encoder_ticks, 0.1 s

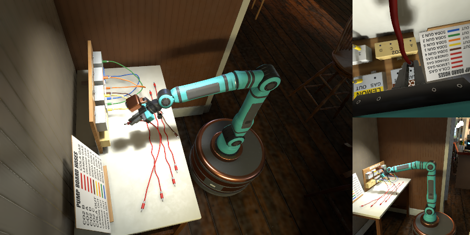R joints 6 -3 108 28 21 -32, 800 -45 204, 82 8 -56, -9 100 1, 13. Camera 907 649 1229, -28 -52 -81, -94 31 12
2121,2017,3280,2362,2291,1682,13

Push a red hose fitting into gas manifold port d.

2168,2044,3327,2454,2231,1584,0
